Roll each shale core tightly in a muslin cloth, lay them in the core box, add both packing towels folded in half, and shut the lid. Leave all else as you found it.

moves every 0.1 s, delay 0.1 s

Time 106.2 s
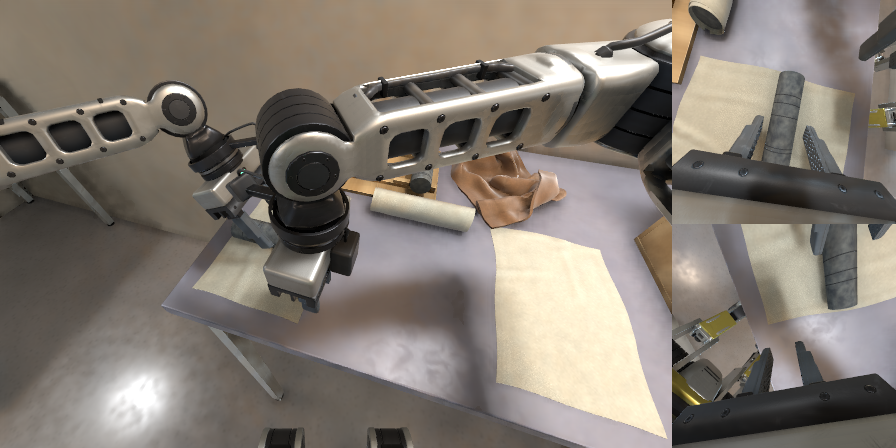C549 R494584293499600500531500595032e565526307 L474589325544589485469500405056e394539287 E500549

R497502501 L487488496503500508500
R494503503 L482493490504500512496
R492505504 L479496484504500514500
R490506504 L477498480504500514495
R487508505 L477502478505500514500e488488489
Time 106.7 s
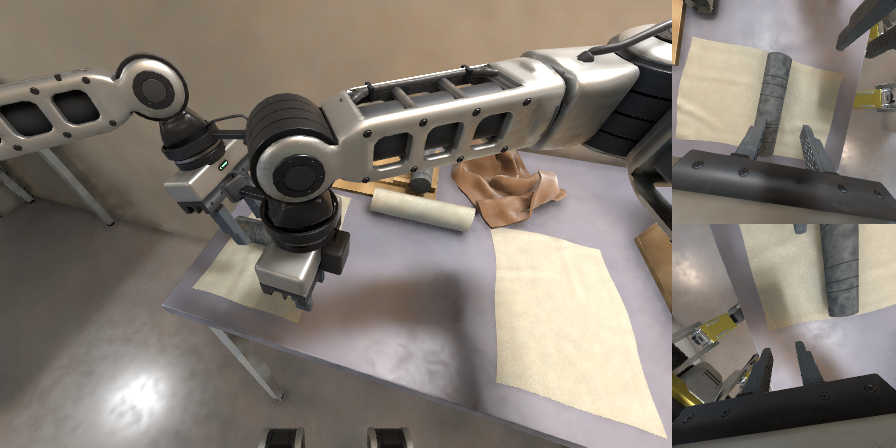C549 R490586294500600500531500595032e561527307 L465585319524597492469500405042e390534284 E500549

R484509505500500499500 L476507477504500513495
R482512506 L476513477503500512500
R481514506500500500500 L478517478503500511497
R487515505 L485519484503500509500
R493514503 L492518492502500507500
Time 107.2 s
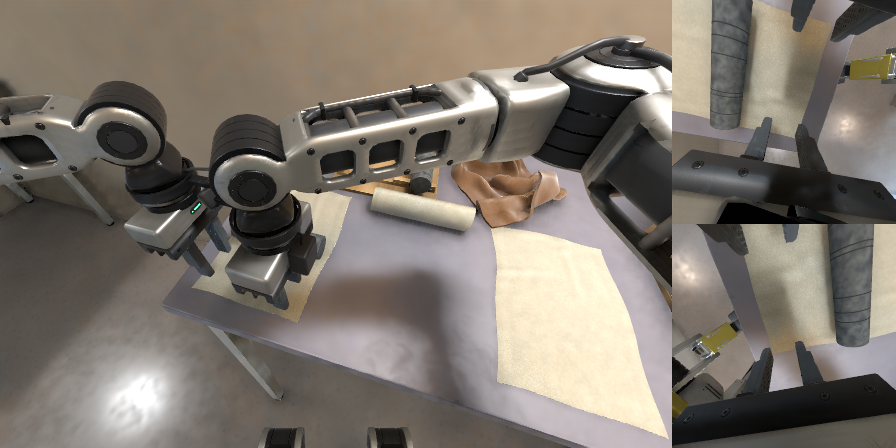C549 R482593297501600500531500595032e553531308 L454592307503600499469500405034e386532279 E500549

R497513501 L497516498
R499511500 L500513500
R500508500 L500510500
R501506500 L500507500
hold
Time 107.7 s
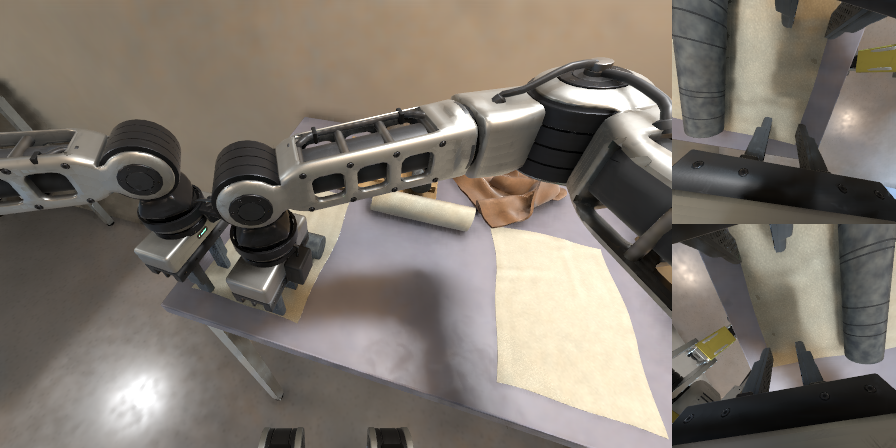C549 R481598297500600500531500595032e552534307 L453598307500600500469500405034e386535279 E500549

L500501500
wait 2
R500501500 L500501500
R500502500 L500502500
R500504500 L500503500
R499504500 L500503500
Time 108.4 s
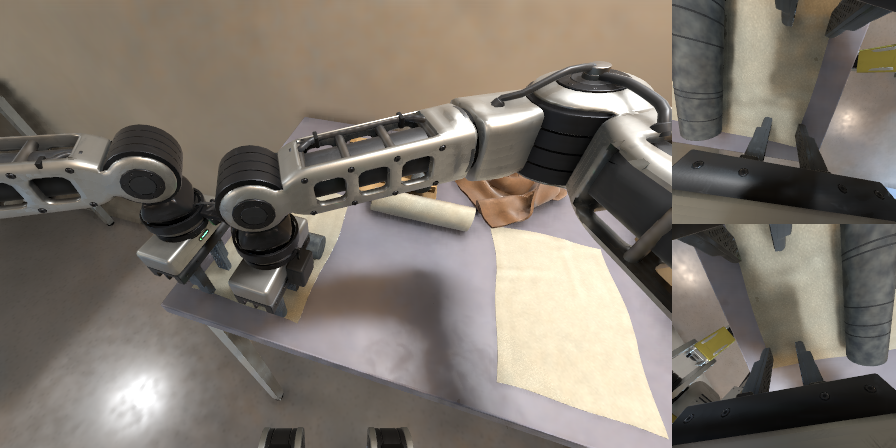C549 R481599297500600500531500595032e552534307 L453599307500600500469500405034e386535279 E500549

R499503500 L500503500501500501500
R500502500
L500501500
R500501500500500500503
hold
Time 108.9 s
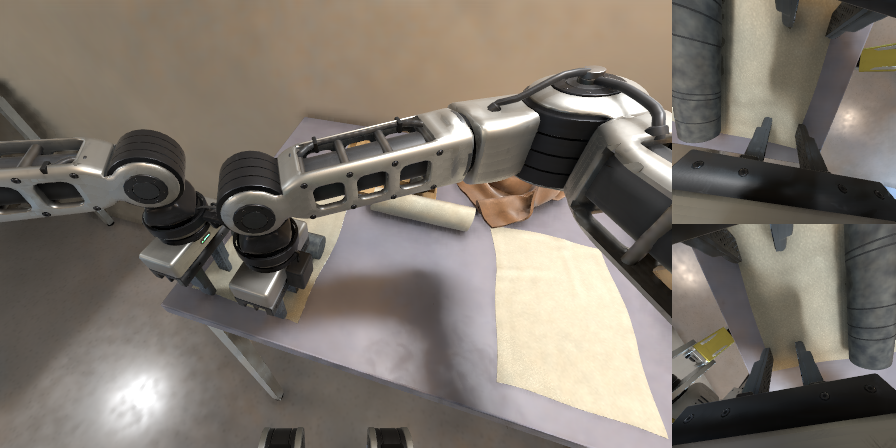C549 R481600297500600500531500595035e552535307 L453600307499600501469500405034e387536280 E500549

R500501500500500500497
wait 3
R500502500
L500502500
R500503500500500500503
R500503500500500500495 L500503500500500500495
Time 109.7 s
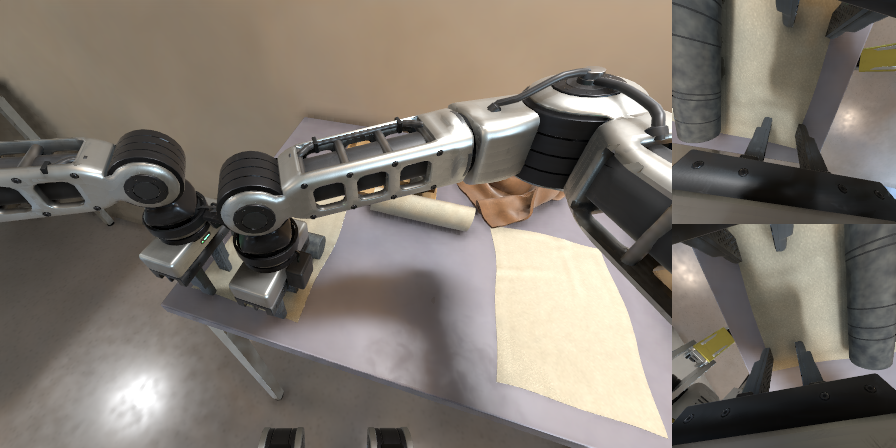C549 R481600298500600500531500595035e552535308 L453600307499600501469500405034e386536280 E500549

R501503501 L500503501
R501503502500500500490 L500502502500500500494
L500502503
R501503503500500500496 L501502503500500500496
L501503503
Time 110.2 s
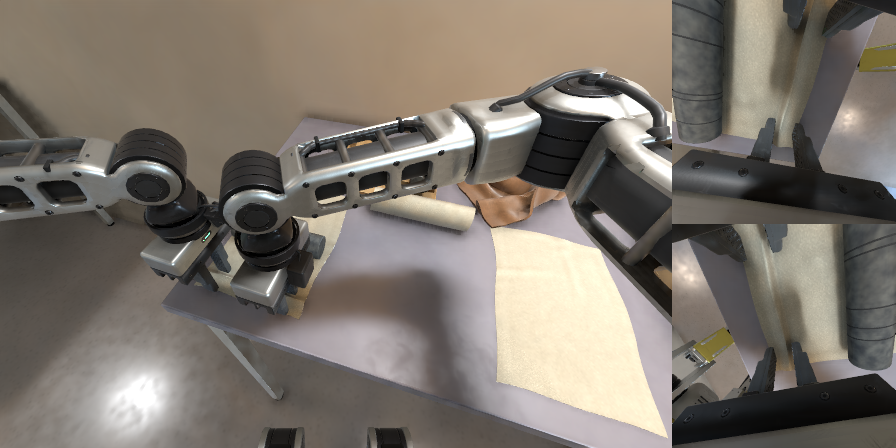C549 R481600298499600500531500595020e552535308 L453600308499600500469500405021e387536280 E500549

R501503503500501499496 L501502502500500500495
R501503503 L500502502
R501503503500500500496 L500503503500500500496
R502503503
R502503503500500500497 L501503502500500500496
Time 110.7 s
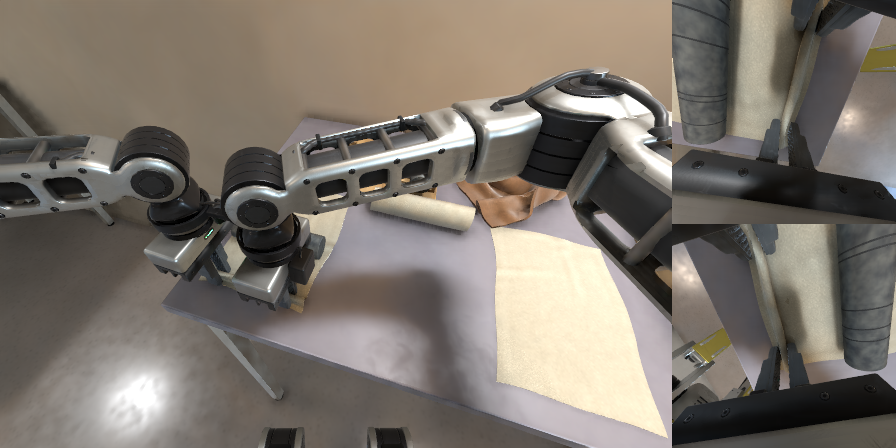C549 R481600299499600500532500595012e553535308 L453600309499600500469500405013e387536281 E500549

R501503503 L501503503
R501503503500500499497 L500503503500500500497
R501503503 L500503503
R501503503
R501503503 L500502503
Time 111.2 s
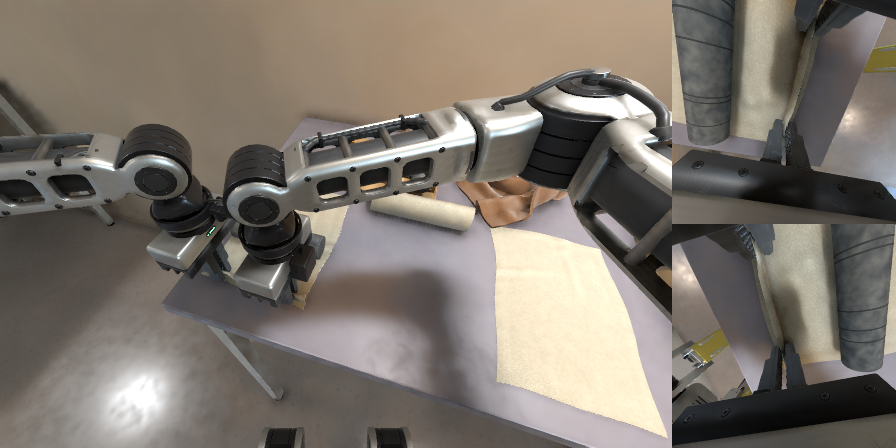C549 R482600300500600500531500595007e553535308 L453600310499600500469500405007e388536282 E500549

R502503503
L500503502
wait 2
R501502502 L500502501
R500500502 L500500502
R500498503 L500497503
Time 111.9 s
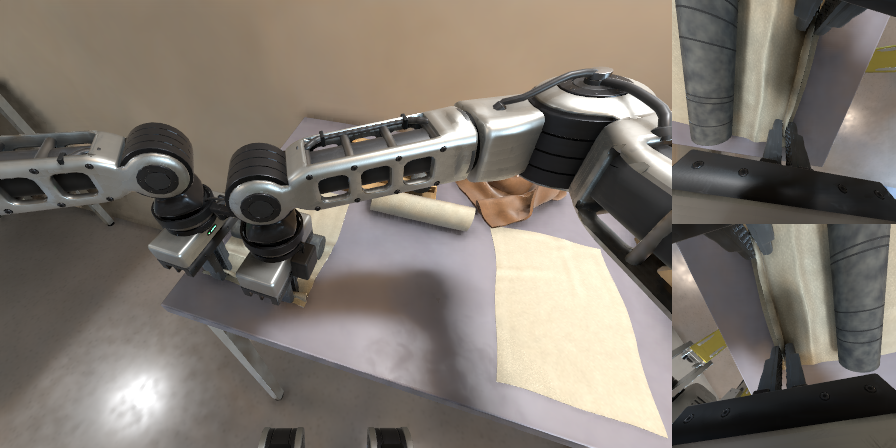C549 R482600301500600500532500595007e553535308 L454600310499600500469500405007e388536282 E500549

R500494504 L500494504
R501491504499500501500 L500491504499500500500
R502489505497500501500 L501489505497500501500
R502487507495500502500 L502487507495500501500
R502486508494500502500 L503486508494500502500
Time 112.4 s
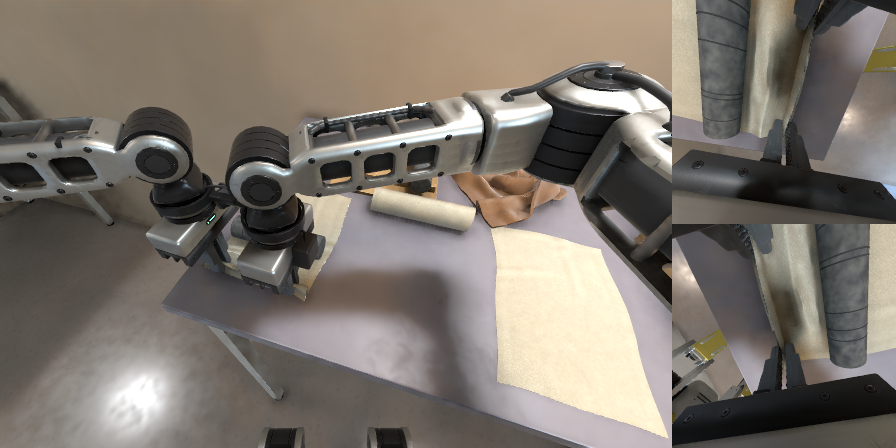C549 R482596303499600497531503595007e555533308 L454596312499600497469497405007e390534284 E500549

R503486508494500502500 L503486508494500502500
R504487510494500502500 L503487510494500502500
R504489511494500502500 L503488511494500502500
R504491511493500502500 L504491511493500503500
R504492512492500502500 L504492512492500503500
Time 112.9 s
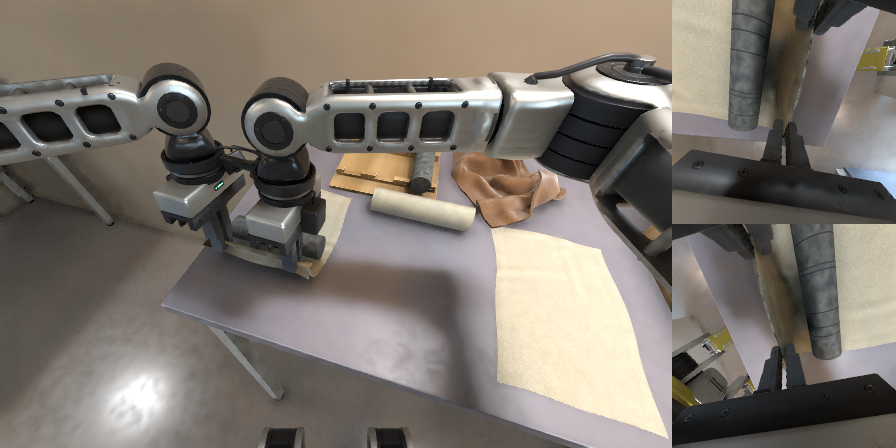C549 R484589308495599485531516594007e559533308 L456589318495599485469485406007e397531290 E500549

R505493513492500502500 L504492513492500503500
R504494513492500503500 L504493513493500502500
R504495513492500503500 L504496513493500503500
R504498512493500502500 L504499513492500503500
R504501512493500502500 L504501512492500503500e521499513
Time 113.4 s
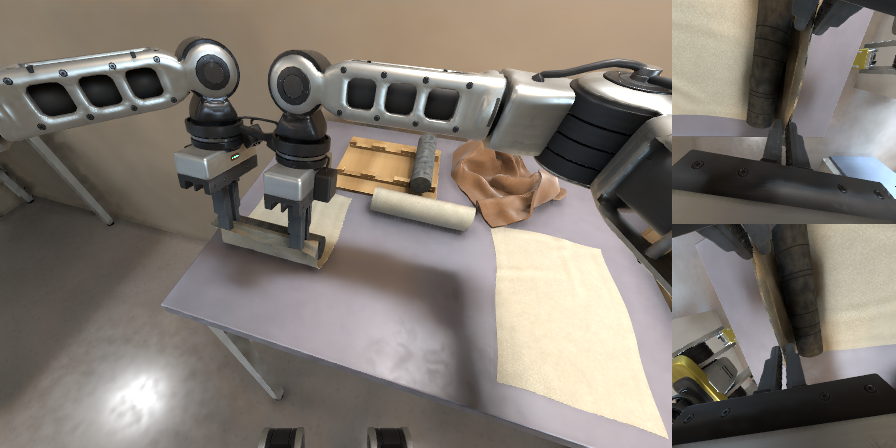C549 R486585314491595472530530591007e560535307 L458585324491596473470471409007e405531296 E500549

R504503511492500502500 L504503510493500503500e520498511
R503503510492500503500 L503503510493500502500e520497510
R503504508493500503500 L503504509493500502500e520498510
R503504508493500502500 L502504508493500503500e520499509
R502504507494500502500e496504499 L502504507494500502500e520499507
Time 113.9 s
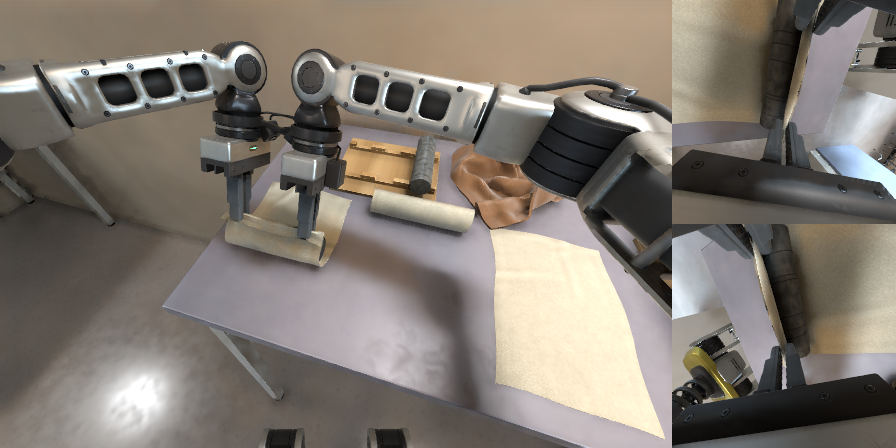C549 R488588320486589457528545585007e558540307 L460588330486589458472455415007e418531303 E500549

R502504506495500502500 L502504507495500502500e519498506
R502505505495500502500 L502505506496500502500e517499505
R502505505495500501500 L502505505496500501500e516500505
R501505505496500501500 L501504504496500501500e515502505
R501504503497500501500 L501503503497500501500e512502503
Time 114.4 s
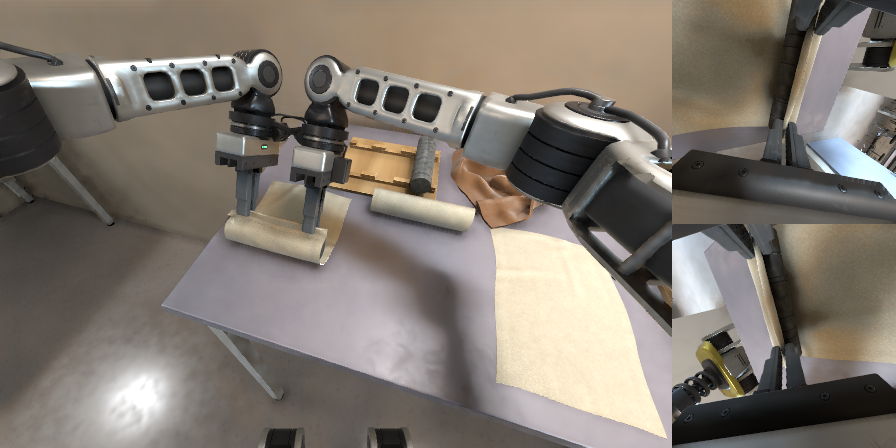C549 R489590324483584448526554580007e554541307 L461590333483584449474446420007e427530305 E500549

R501504502498500501500 L501503502497501501500e511501502
R501502501498500501500 L500502501e508498502
R500501500 Le504498501
L500501500
hold
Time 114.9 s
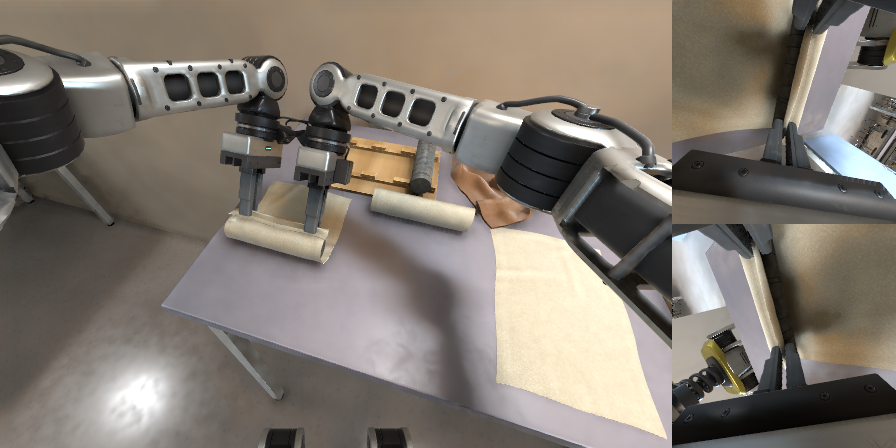C549 R489591324482582445525558578007e553543307 L461591334482582446474443422007e430530306 E500549

hold
R500501501 L500501501
R501502502500500500507 L500502502499499500507
R501503503 L501502503
R501502503500500500510 L501502503500500500512
R501501504501500499500 L501501504
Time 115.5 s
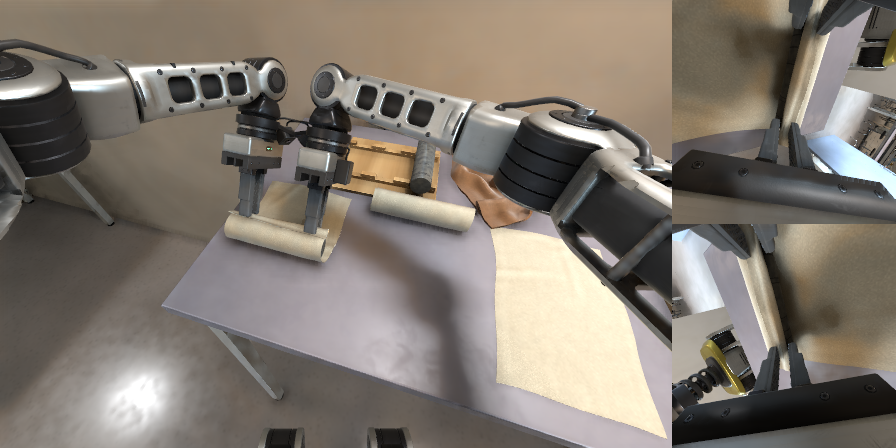C549 R490592325482582445525558578024e553543307 L461592335482582445474443422023e432531306 E500549

R502500505 L502500505501500500500
R502497506503500499500 L503498506503500499500
R502495507505500499500 L502495506505500498500
R502493506506500498500 L501493506507500498500
R501493504507500497506 L501493505508500498507
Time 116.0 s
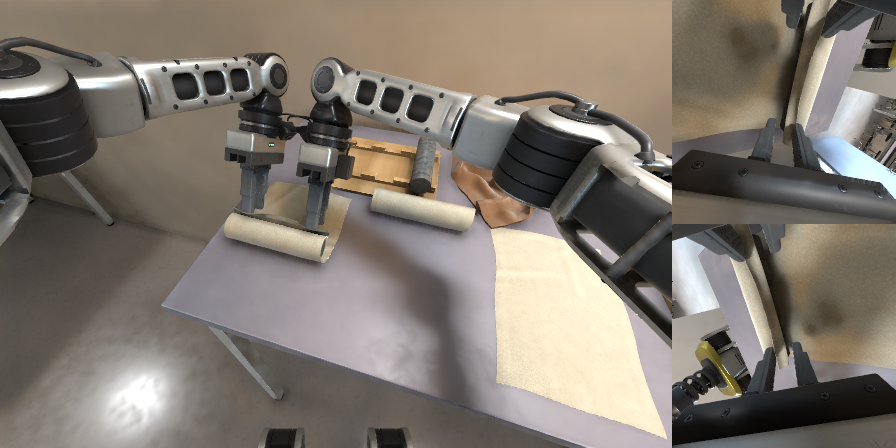C549 R491590328483585450527553581024e553540307 L462590338484585450473447419023e431529306 E500549

R501493502510500497500 L501493502510500497500
R500493499513500496508 L500493500512500496503
R499494497513500496500 L499494497513500496500e471485490
R499495497511500496500 L499494496511500496500
R499496497508500497500 L499496496508500497500
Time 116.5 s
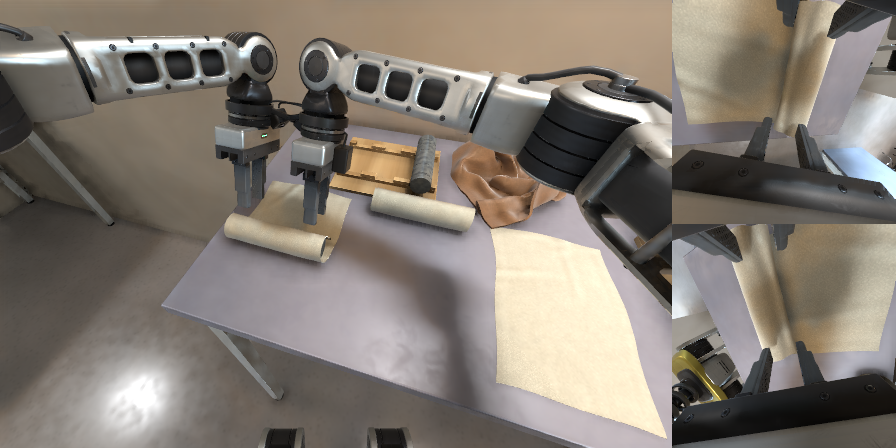C549 R491587329489593466529536589034e557536307 L462587338488594467471465411034e421524303 E500549

R499497497506500498500 L499497497506500498500
hold
R500499499501500500503 L500499499501500499503
L500500500
hold
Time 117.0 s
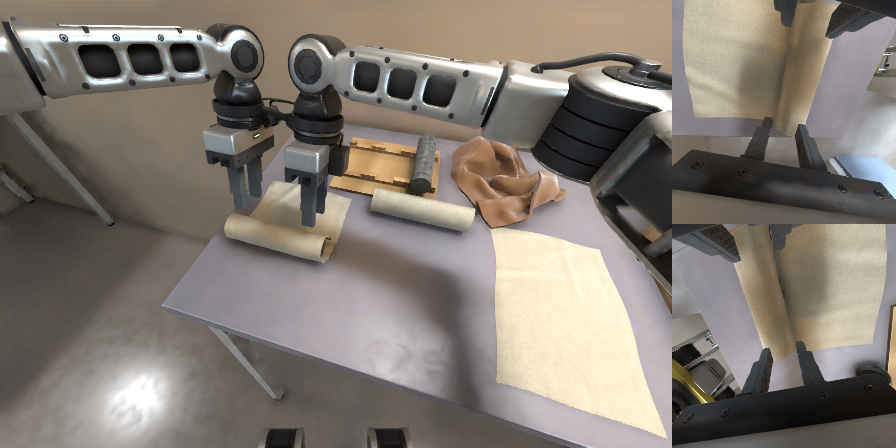C549 R490586327492597476530526592037e559534307 L462586337492597476470475408037e415521300 E500549

hold
hold
hold
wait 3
R499500498502500499504 L499501498501500500504
R498501496504500499515 L499501496503500499514
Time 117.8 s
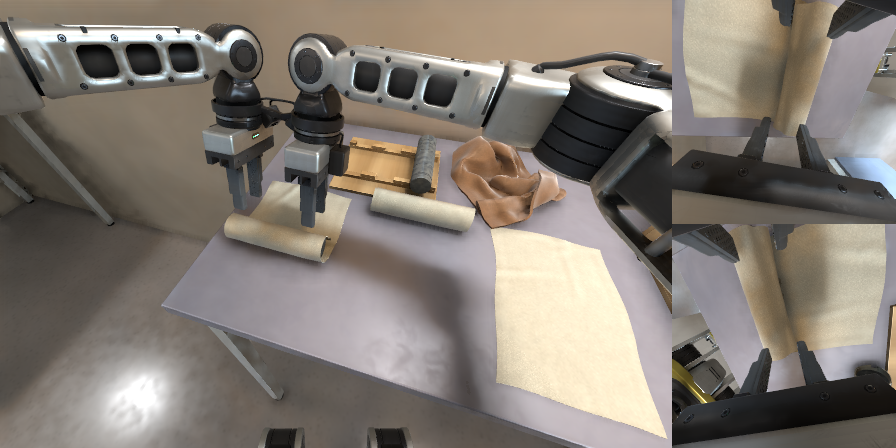C549 R490586327492597476530526592038e559534307 L462586337492597476469475408037e415521301 E500549

R498501494506500498500e503492500 L498501494506500498500
R498503493508500497510 L497502492508500497511
R497505492510500496500 L496505491510500496500
R497507492511500496505 L497508492511500496505
R498510494510500497500 L498511495510500497500
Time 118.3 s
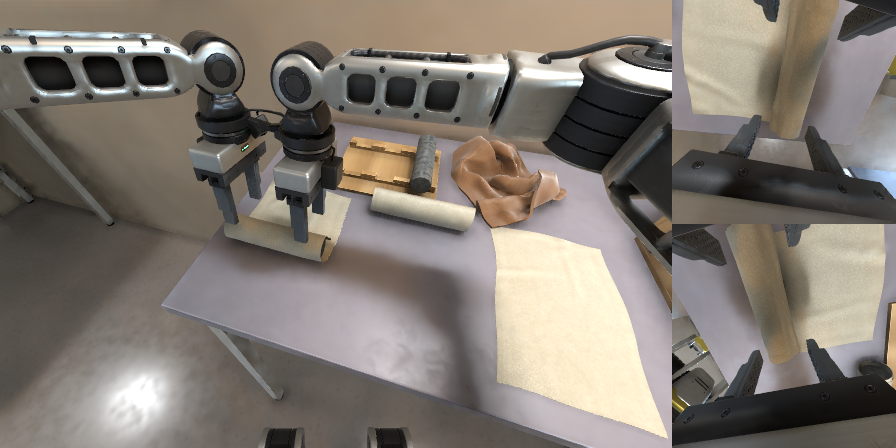C549 R489587324497599490531510594067e560530308 L461587333497599490469490406067e407521296 E500549

R499513497508500498500 L499513497507500498500
R499513499504500499500 L500513498504500498500e495502497
R500513499501500499500 L500513499
R500512500 L500512500
R500511500 L500511500
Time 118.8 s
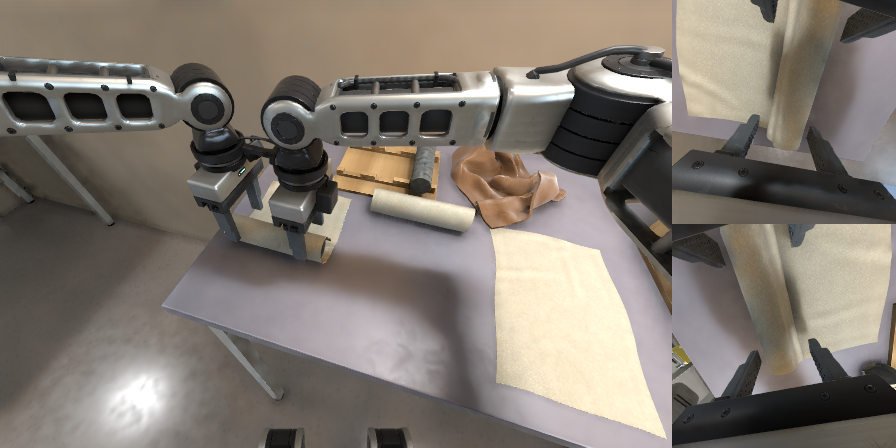C549 R489595322500600500532500595067e559532308 L460595332500600500468500405067e401523293 E500549

R500507500 L500507500
R500505500 L500505500
hold
hold
L500500500
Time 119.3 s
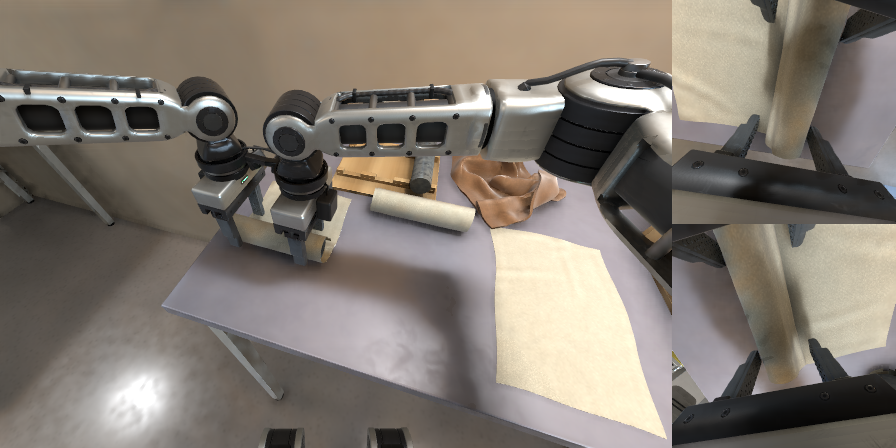C549 R489597322500600500531500595067e559534308 L460597332500600499468499405067e402524294 E500549

hold
R500500500500500500495 L500500500500500500495
R500500499 L499500499
R500500499500500500493 L499500499500500500490
R500500499 L499500499
R500500499500500500494 L500500499500500500495
L500500499
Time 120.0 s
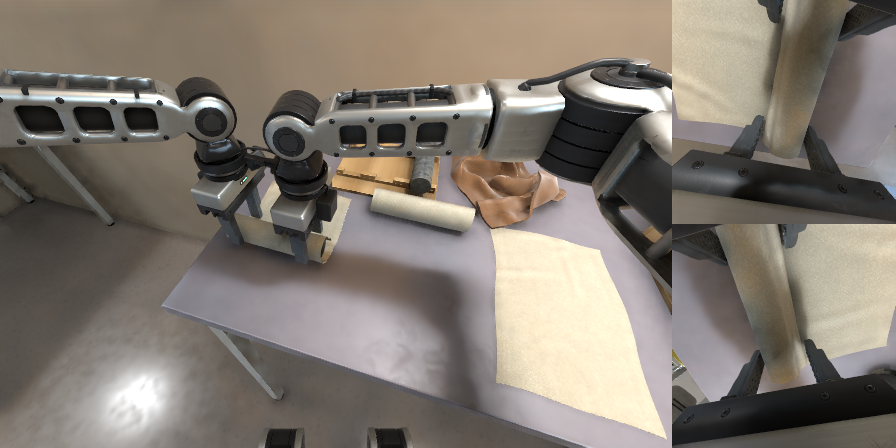C549 R488597322500600500531500595050e559534308 L460597331500600499468499405050e401525293 E500549

R500500499 L500500499
hold
hold
R500500500500500500494 L500500500500500500494
R499500499
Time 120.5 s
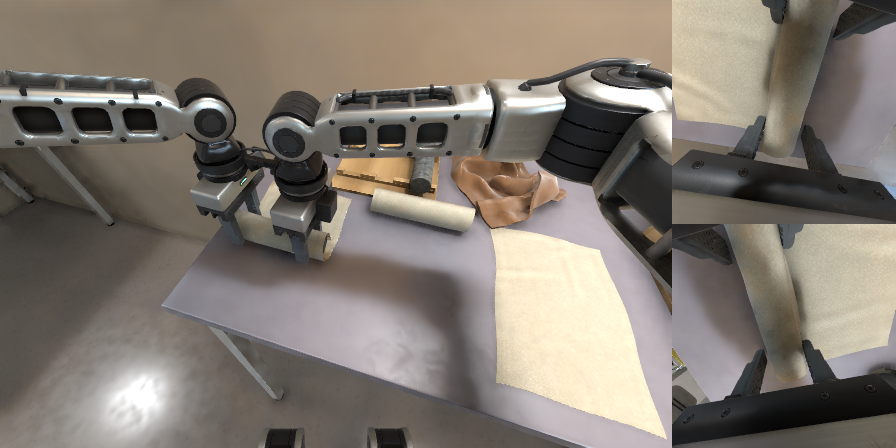C549 R488597322500600500532500595044e559534308 L460597331500600499468499405044e401524293 E500549

R499500499500500500494 L500500499500500500494
hold
hold
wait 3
R500500500499500501500 L500500500499500501500
R500500500497500501500 L500499500497500501500
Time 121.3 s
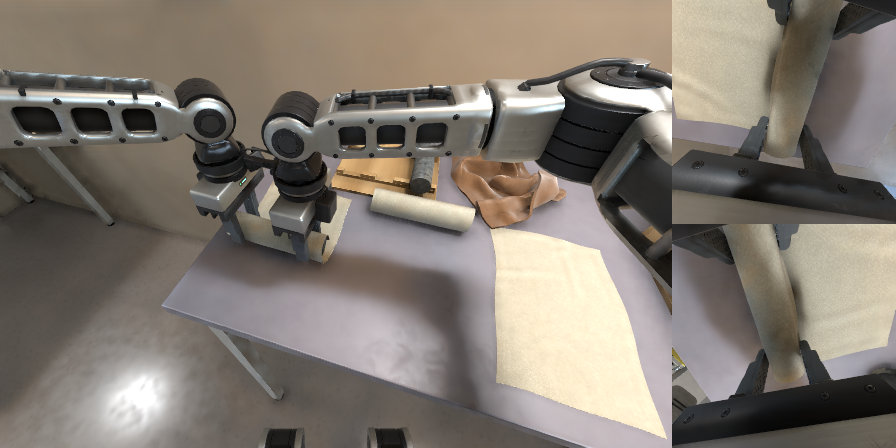C549 R488597321500600500531500595043e559534308 L460597331500600499469499405043e401524293 E500549

R500499500495500502500 L500499499495500502500
R500499499494500502500 L500498499494500502500
R500498500493500502500 L500498500493500502500
R500498500492500503500 L500498500492500503500
R500499500491500503500 L500498500491500503500
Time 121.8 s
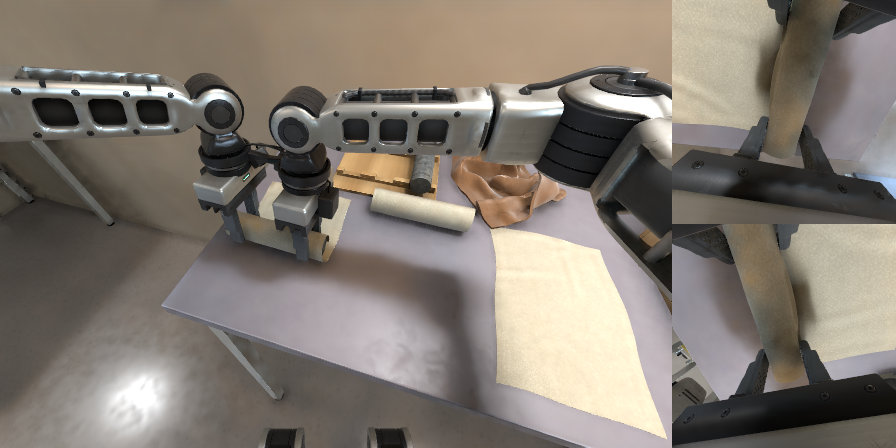C549 R488597321496599489531512594043e559536307 L460597330496599488469488406043e406525296 E500549

R500499500491500503500 L500498500491500503500
R500498500492500503500 L500499500491500503500
R500498499492500503500 L500499499492500503500
R500499500491500503500 L500498500492500503500
R500499500491500503500 L500498500491500503500
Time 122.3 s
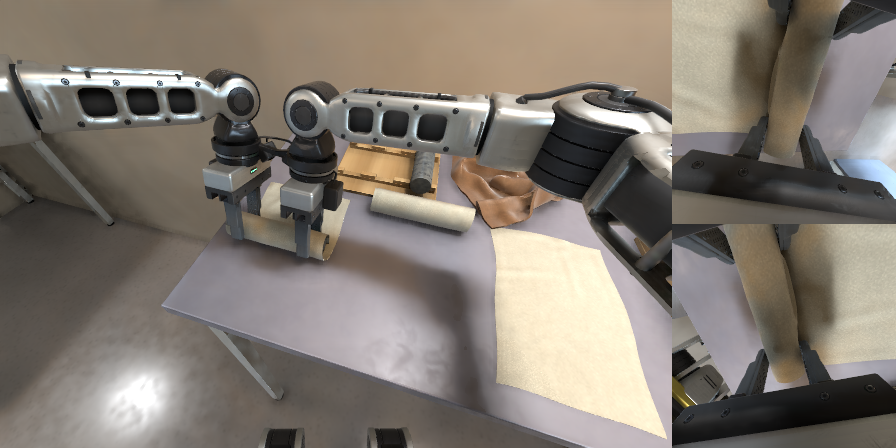C549 R488597321491596474530527591043e559539307 L460597330491596474470472409043e411526299 E500549

R500499500491500503500 L500499500491500503500
R500499500492500503500 L500500500491500503500
R500499500492500502500 L500500500491500503500
R500499500491500502500 L500499500492500503500
R500499500492500503500 L500500500493500503500
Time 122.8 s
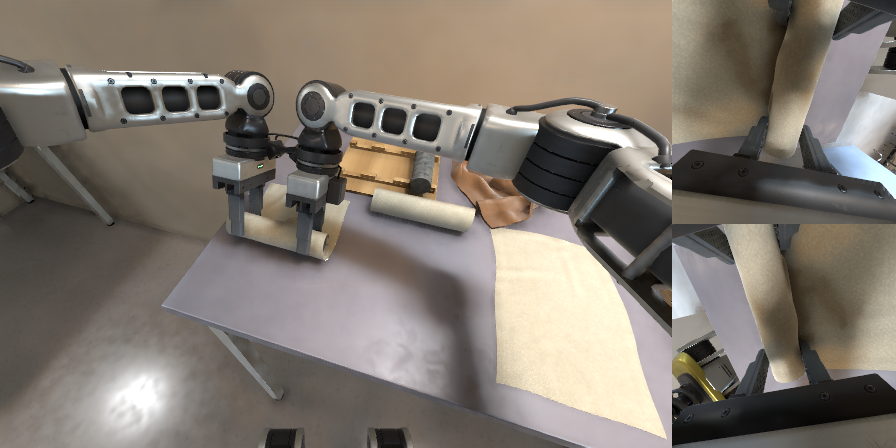C549 R488596321486589457528545585043e557543306 L460596330486589456472454416043e421530303 E500549

R500500500494500503500 L500500501493500502500
R500500500495500502500 L501499501495500501500
R500500500496500501500 L500500500497500501500e508499503
L500500500498500501500
hold
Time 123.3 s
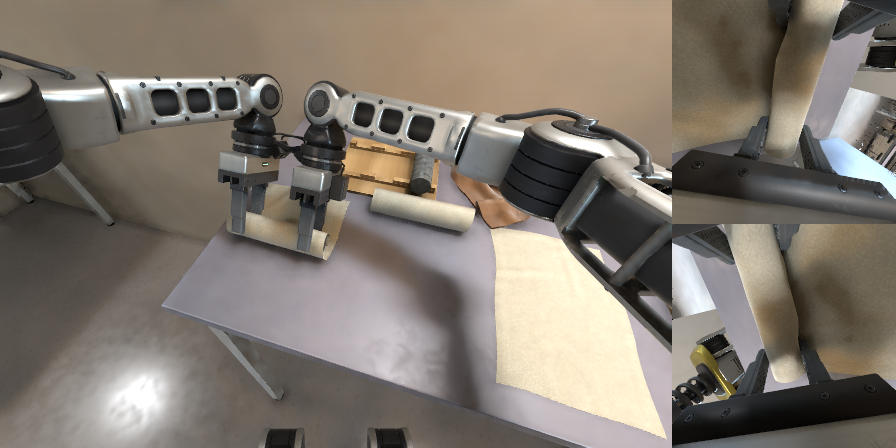C549 R488596321483584449526554580043e555545306 L460596331483584448474446420043e426531305 E500549

hold
R500500500 L500500500
R500499500 L500499500
R500498500 L500497500
R500496500 L500495500
R500494500 L500494500
R500494500 L500495500
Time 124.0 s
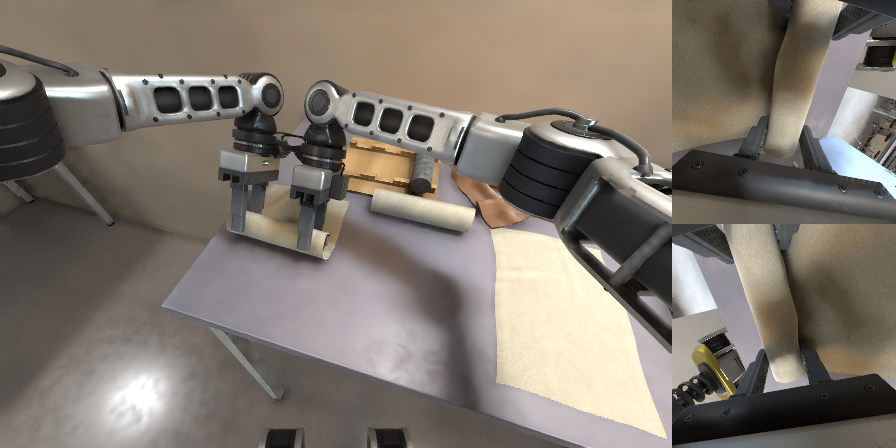C549 R488595321483584448526554580043e555545306 L460595331483583448474445421043e426530305 E500549

R500496500 L500496500
R500496500 L500496500
hold
hold
hold
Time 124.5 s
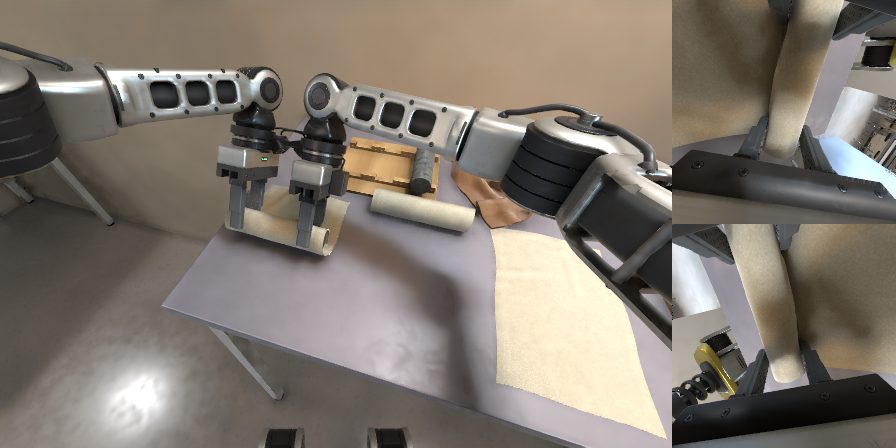C549 R488594321483584448526554580043e555544306 L460594331483583448474445421043e426530305 E500549

L500499499
R500498499 L500498499
R500496499 L500497499
R500496500 L500496499
R500496499 L500496499
R500496499 L500496499
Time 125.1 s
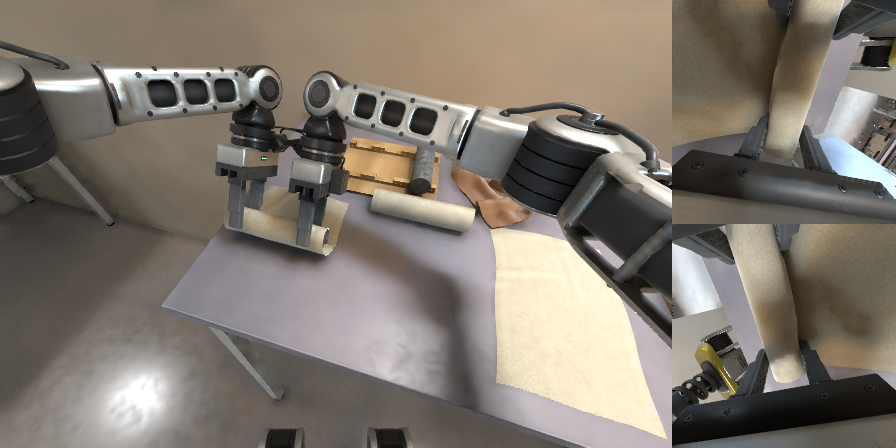C549 R488593321483584448526554580043e556544306 L460593330483583448474445421043e425529305 E500549

R500496500 L500496500
R500497500e500495501 L500497500
hold
hold
hold
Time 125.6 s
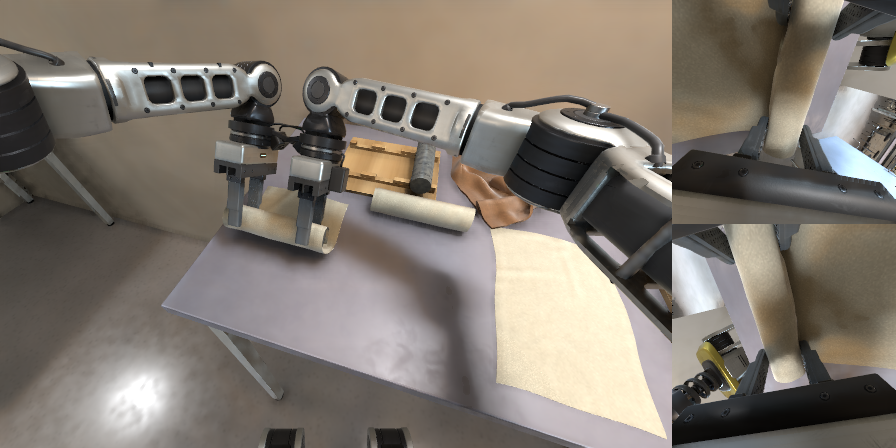C549 R488592321483584448526554580043e556542307 L460592330483583448474445421043e425529305 E500549

R500500499
L500500499
R500502498 L500502498
R499503498 L499503498
R499503497 L499503497
R499503497 L499504496
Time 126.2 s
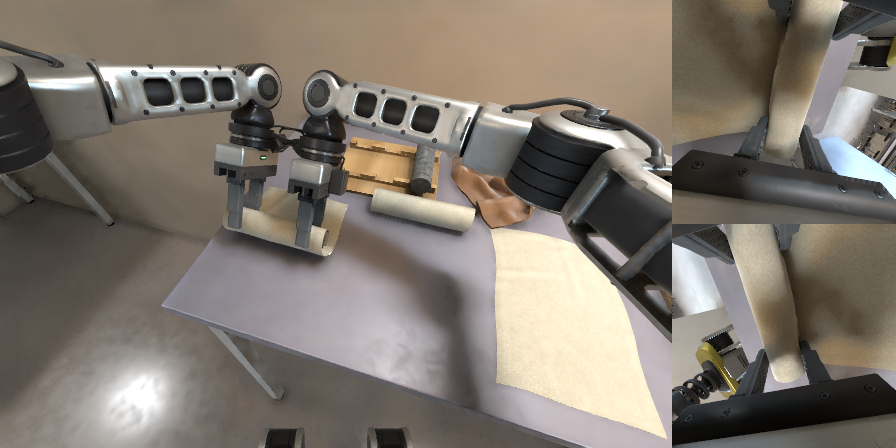C549 R488593320483584448526554580043e556543306 L460593329483583448474445421043e424529304 E500549

R499504497 L499504496
R499504497 L499504497
R499504496 L499503497
R499503496 L499503496
R499503497 L499503496
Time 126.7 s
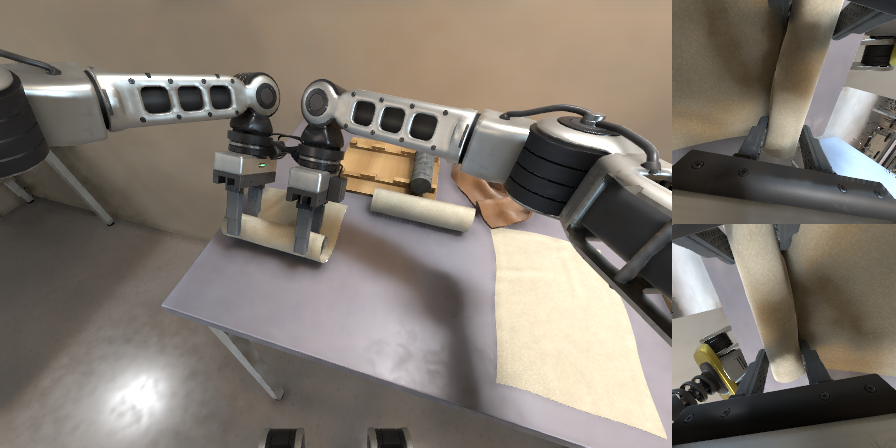C549 R487595318483584448526554580043e557545306 L459595328483583448474445421043e422530304 E500549

R499502497 L499503497
R499502498
R500501499 L500500499
L500501499
hold
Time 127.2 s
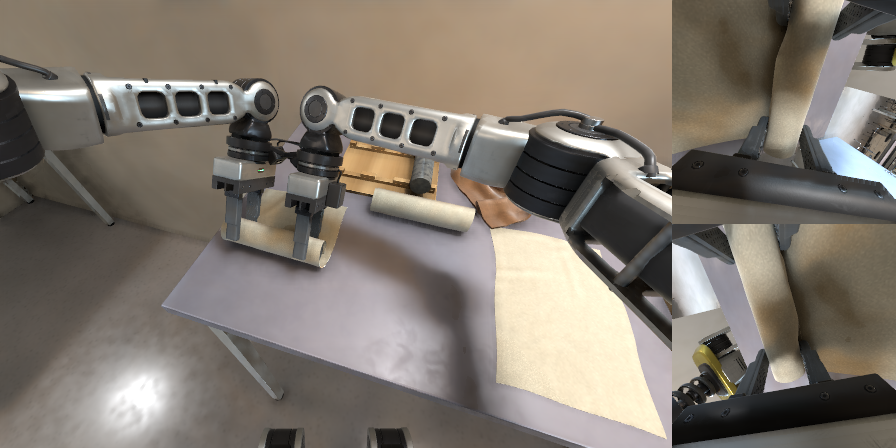C549 R487596317483584449526554580043e557545306 L459596327483584448474445421043e422531304 E500549

hold
L500499500
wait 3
L500500500500500500510
hold
L500500500500500500507
R500500499499500500500 L499503500
L500502500500500500505
